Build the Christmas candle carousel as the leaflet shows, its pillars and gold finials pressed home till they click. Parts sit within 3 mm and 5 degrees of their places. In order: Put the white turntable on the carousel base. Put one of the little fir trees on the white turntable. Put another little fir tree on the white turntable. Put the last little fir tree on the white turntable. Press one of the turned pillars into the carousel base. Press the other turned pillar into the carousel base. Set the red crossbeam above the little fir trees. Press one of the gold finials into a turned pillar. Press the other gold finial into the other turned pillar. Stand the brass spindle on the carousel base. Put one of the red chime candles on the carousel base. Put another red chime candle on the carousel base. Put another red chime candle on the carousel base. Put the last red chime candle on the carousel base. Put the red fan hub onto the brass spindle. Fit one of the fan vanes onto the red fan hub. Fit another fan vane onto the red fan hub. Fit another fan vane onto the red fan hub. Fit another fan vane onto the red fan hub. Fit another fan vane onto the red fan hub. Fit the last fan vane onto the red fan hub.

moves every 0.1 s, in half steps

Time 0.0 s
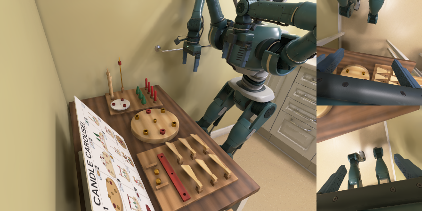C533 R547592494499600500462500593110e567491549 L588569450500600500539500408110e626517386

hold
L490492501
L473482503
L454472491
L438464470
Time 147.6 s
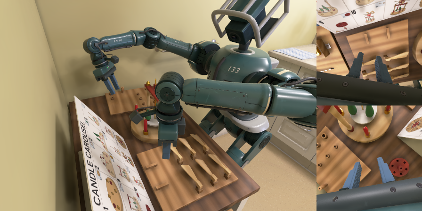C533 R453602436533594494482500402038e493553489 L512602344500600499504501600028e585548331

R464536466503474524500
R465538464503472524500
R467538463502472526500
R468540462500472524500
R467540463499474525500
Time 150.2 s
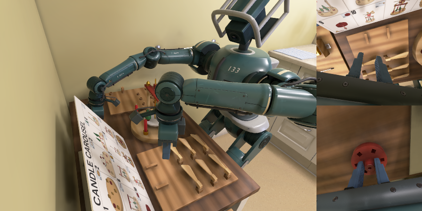C533 R433637414486599495537501407020e494572469 L512602344500600499504501600028e585548331

hold
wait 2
R500498500
R498484507500498500490
R499466517
R511448533500490500500
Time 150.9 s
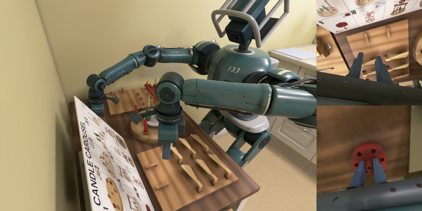C533 R433634416486599495538501407019e493569471 L512602344500600499504501600028e585548331

R526434547500480500500e492426577
R541424549500472500500e501418588
R557420545500466497500
R566418537500464497500
R570418533501462499500
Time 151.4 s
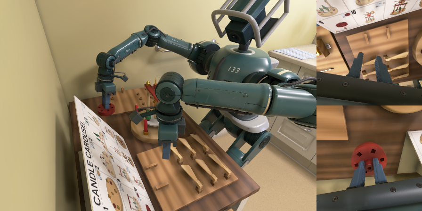C533 R445614428487599491561500420019e493550494 L512602344500600499504501600028e585548331

R573420531501462499500
R576420528501464499500
R577422525500464497500
R578422524499462499500e528464552
R580424523500462500500
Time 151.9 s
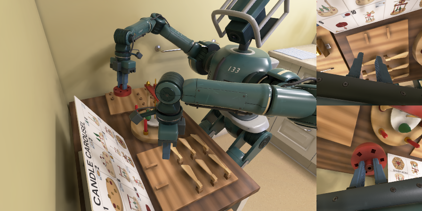C533 R465593436491599487584500446019e500539511 L512602344500600499504501600028e585548331

R583424520501464499500
R584426519501464499500
R586426514501462499500
R586430509501462499500
R586438500500466497500e525476510
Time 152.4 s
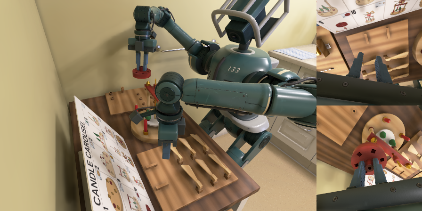C533 R488574440496599486597501478019e507532520 L512602344500600499504501600028e585547331

R577456490500474497500
R563476478500482500500
R541500474500490500500
R521516478
R508514488
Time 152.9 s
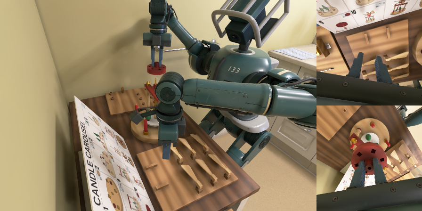C533 R502569436498599486600501492019e509528517 L512602344500600499504501600028e585548331

hold
hold
R499500501
hold
hold
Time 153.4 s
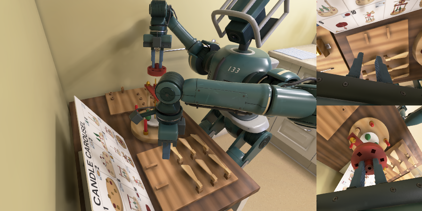C533 R502570435498599485600500492019e509529517 L512602344500600499504501600028e585548331

R499500487
R497502473
R496502466
R495504464
R496504469
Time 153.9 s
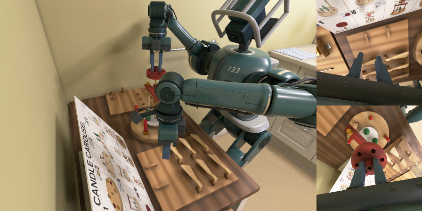C533 R501571428498599486600500492019e508528510 L512602344500600499504501600028e585548331

R497506476
R498504486
hold
hold
hold
R500502500
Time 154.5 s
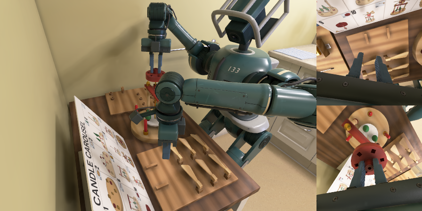C533 R501571425498599485600501492019e508528507 L512602344500600499504501600028e585548331

R500506500
R500508500
R501506501
R500506500
R500508500
